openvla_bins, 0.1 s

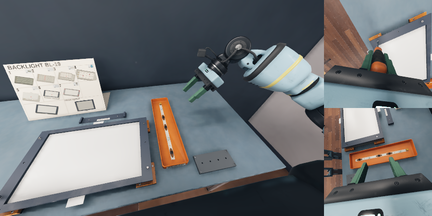R 112 -60 454, -64 62 46, -18 -70 69, 62. L -510 179 233, 0 70 72, 45 -64 62, 29. Base. Head -10 45. Camera 491, 0 -71 -70

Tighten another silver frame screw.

128 128 128 128 128 128 143 127 128 128 129 158 159 1 128 128 128 128 128
